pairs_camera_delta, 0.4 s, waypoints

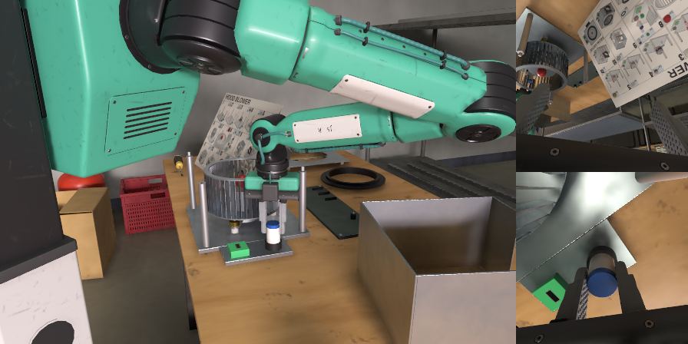R 33 120 872, 3 95 30, 99 2 -16, 28. L -249 -330 1239, 59 81 2, 55 -42 72, 110. Base. Camera 439, -3 -95 -30

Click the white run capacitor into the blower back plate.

R: position x=-1 y=-4 z=-1 rotation rx=-0.1 ry=+0.0 rz=+0.0 grip=+22 | L: position x=+0 y=-1 z=-1 rotation rx=+0.1 ry=+0.0 rz=+0.0 | base forward=+0 left=+0 turn_left=+0.0
